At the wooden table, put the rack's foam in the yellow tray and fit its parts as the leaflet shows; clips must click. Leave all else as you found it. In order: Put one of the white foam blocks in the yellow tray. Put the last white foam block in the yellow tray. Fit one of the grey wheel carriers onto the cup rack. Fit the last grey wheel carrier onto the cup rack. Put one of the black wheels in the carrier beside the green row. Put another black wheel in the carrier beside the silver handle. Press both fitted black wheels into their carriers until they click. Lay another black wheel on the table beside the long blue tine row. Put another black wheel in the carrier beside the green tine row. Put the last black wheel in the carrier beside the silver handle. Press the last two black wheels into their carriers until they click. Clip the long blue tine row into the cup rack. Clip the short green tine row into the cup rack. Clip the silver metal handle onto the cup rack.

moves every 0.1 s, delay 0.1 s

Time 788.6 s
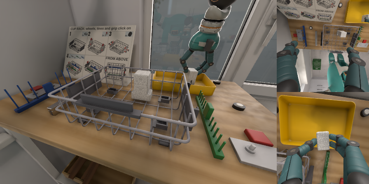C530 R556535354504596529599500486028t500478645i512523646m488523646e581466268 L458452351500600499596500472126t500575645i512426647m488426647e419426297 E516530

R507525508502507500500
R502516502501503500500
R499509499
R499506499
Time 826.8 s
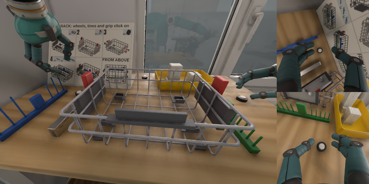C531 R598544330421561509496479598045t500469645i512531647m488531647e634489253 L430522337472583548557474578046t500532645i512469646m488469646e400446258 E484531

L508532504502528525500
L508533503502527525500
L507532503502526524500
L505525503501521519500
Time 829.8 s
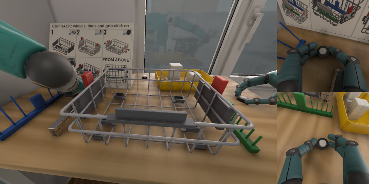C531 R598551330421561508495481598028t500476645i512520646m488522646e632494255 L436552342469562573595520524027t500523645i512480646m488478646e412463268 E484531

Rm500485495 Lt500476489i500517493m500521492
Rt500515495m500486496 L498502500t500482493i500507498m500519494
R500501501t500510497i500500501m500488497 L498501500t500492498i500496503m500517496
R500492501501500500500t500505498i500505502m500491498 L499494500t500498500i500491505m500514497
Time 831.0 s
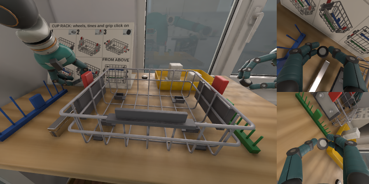C531 R590532327421561493445436554025t500477645i512517646m488521647e633489256 L438536338495584554589480540025t500523646i512483646m488478647e400449259 E484531

R479490492527468504500t500503499i500499500m500496499e494507507 L507490492486490475500
R477493492527468506500t500504499e493509508 L509492491484490476500m500502499
R476497491526468507500 L510496489482490477500t500498499m500503499
R475501490526467508500 L511502488481489478500t500497499i500501500m500504499
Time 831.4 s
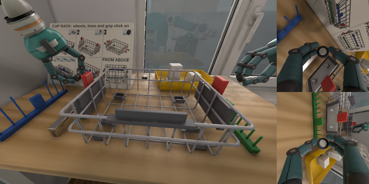C531 R581528323424562481438422494025t500477645i512517646m488521646e631491259 L442532335521591536571461559026t500523645i512482646m488478647e395449255 E484531

R474502491526467508500 L511504489480489480500t500496499
R475506491525468509500t500502499 L510507489478489481500i500502499m500505499
R476509491525468511500 L509510491477489482500
R477512491524468512500e488512509 L508513492477490484500i500501500
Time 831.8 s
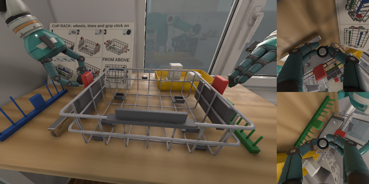C531 R570530319428562468465428439025t500477645i512517646m488521647e626498263 L447534329543589513547465581025t500523645i512483646m488478647e394458256 E484531

R479514492523469512500t500503500e491505509 L508514493478491486500
R484513494518475510500t500505499i500499500m500494499e492505507 L506512495482493489500t500498500
R489509496513483508500t500507498i500497499m500493498 L503509497488495492500m500504499
R495505497507491505500t500505499i500499500m500494499 L502505498494498496500
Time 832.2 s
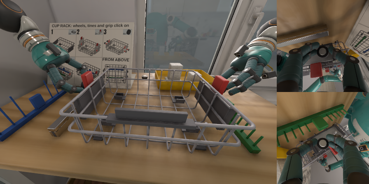C531 R561535315434562458509451413024t500478645i512516646m488521647e620503268 L450539326561579494530485594025t500523645i512483646m488478647e400471260 E484531

R498501499t500502500i500501500m500497499
hold
Rm500496499
Rt500502499 Li500499500m500503499
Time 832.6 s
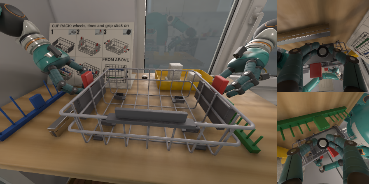C531 R561536315434562457512453413025t500477646i512517646m488522647e620503268 L451539326561579492530486594025t500523646i512483646m488478647e400471261 E484531

Rt500501499i500501500m500497499 Lt500499499
Li500498500
Rt500501500i500501501 Lt500499500m500502500
Rt500503499m500496499 Lt500497499i500501500m500503499
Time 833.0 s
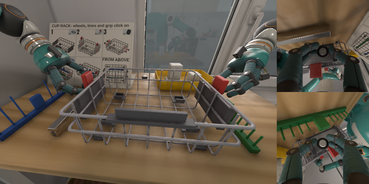C531 R561536315434562457512453413026t500476645i512517646m488521647e620503268 L451540326561579492530486594026t500524645i512482646m488478646e400471261 E484531

Rt500504499i500499500 Lt500496499m500504499
R500501500
R498506500500501499500t500503499 L503501501500498500500
R496511500 L507501502500497500500
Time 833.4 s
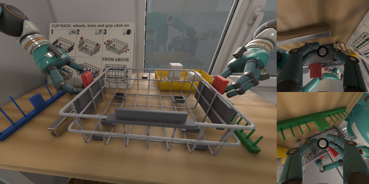C531 R561536315434562458512453413025t500477645i512517646m488521647e620503268 L451540326561579493529486595025t500523645i512483646m488478647e400471261 E484531

R496509499500501500500 L507501501t500498500
R496505500 L506501500
R495502500 L506500500
R493501501 L506500499
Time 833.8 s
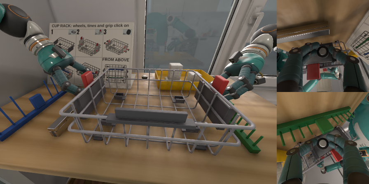C531 R559539315433562459510453412025t500477645i512517646m488521647e619505267 L454540326561579494527486595025t500523645i512483646m488478647e401471261 E484531

R492500501 L506500499
R493500501 L505500500t500497499
R496500500 Lt500498499i500499500m500503499
L501500500
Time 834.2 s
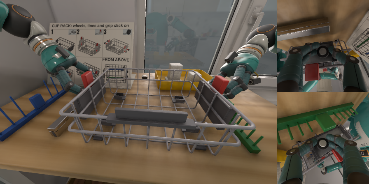C531 R556540315434562459510453412025t500477645i512517646m488521647e618506268 L456540326561579494527486595025t500523645i512483646m488478647e401471261 E484531

Lt500499500
Lt500497500m500504499
Li500501500
hold
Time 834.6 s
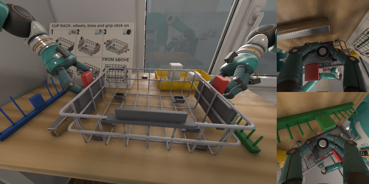C531 R556539315433562459510453412025t500477645i512517646m488521646e618506268 L456540326561579494527486595026t500523646i512483646m488478646e401471261 E484531

Lt500497499
R499500500
Rt500502500m500497499 Lt500498499m500503499
R500500500t500501500m500499500 Lt500499500m500501500
Rt500499500i500501500m500501500 L499500500t500501500i500499500m500499500
R501500499t500498500i500503500m500502500 Lt500502500i500497500m500498500
Rt500496500i500504500m500504500 L499500500t500504500i500496500m500497500
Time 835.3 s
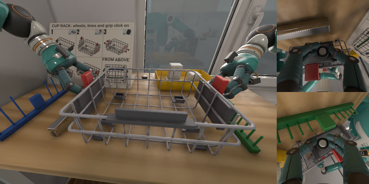C531 R556539315433562459510453412026t500476645i512517646m488522647e618506268 L456540326561579494527486595026t500523646i512483646m488477647e401471261 E484531

R500500500t500495500i500505500m500505500 Lt500505500i500495500m500496500
Rt500488500i500515500m500512500 L499500500t500511500i500485501m500488500
R504500500t500481500i500523501m500519500 L496500500t500518500i500478501m500481500
R508500499t500485500 L492500501t500516500i500479501
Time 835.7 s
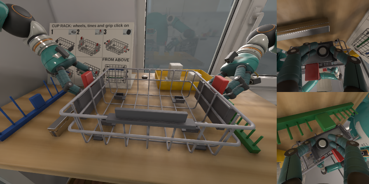C531 R556539315433562459510453412037t500470645i512523646m488527647e618506268 L456540326561579494527486595037t500529646i512477646m488473647e401471261 E484531

R511500499 L490500501i500486500
R511500498i500506500 L489500500
R510499497m500502500 L490500497
R508496495t500499500 L492500494
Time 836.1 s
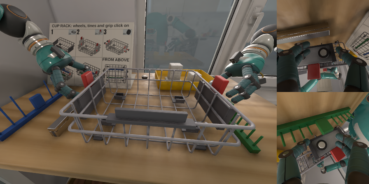C531 R560539315433562459510453412069t500456645i512542647m488543647e620505267 L452540326561579494527486595070t500544646i512457647m488457647e400472260 E484531

R504492491 L495500488500500501500
R500490488 L498500484
R498489487 L499499482
R498489487 L499499483
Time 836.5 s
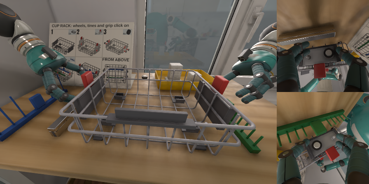C531 R562536311433562459510453412071t500455645i512544647m488543647e623504264 L449540322561579494527486595071t500545646i512456647m488456647e395470257 E484531

R498490488 L499500485
R498492491 L500500488
R499496495 L500500493
hold
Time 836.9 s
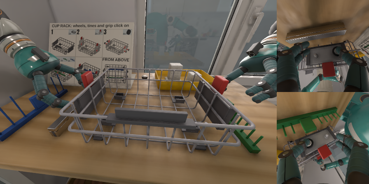C531 R561532306434562459510453412071t500455645i512544647m488543647e626502260 L449540315561579494527486595071t500545646i512456647m488456647e390468252 E484531

R500500500
hold
hold
R497500500 L502500500
R495500501 L505500500
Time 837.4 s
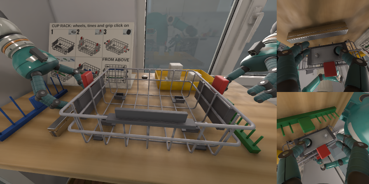C531 R561532306433562459510453412071t500455645i512544647m488543647e626502260 L449540314561579494527486595071t500545646i512456647m488456647e390468252 E484531

R494500501e499498503 L507500499
R493500501 L507500499
R492500501 L508501499
R490500500 L511501498t500501500
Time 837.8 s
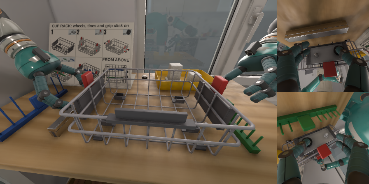C531 R560532306434563459509452413070t500456645i512544647m488543647e625502261 L450540314560580495527486595071t500544646i512456647m488456647e390468252 E484531

R487499500 L514500497t500502500
R485499500t500496501 L517500497t500503500
R484499500 L519501496
R483499500t500494502 L521501496t500505501
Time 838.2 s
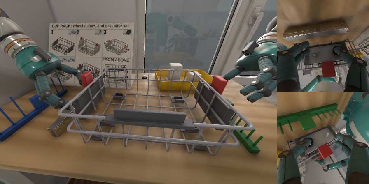C531 R558532307435564460506452413067t500459644i512544647m488543647e625502261 L451540315560580497523486596068t500541644i512456647m488456647e389467252 E484531

Rt500493502 Lt500507502
Rt500491502 L520501495t500508502
R484499499t500490502 Lt500509502
Rt500489502 Lt500510502
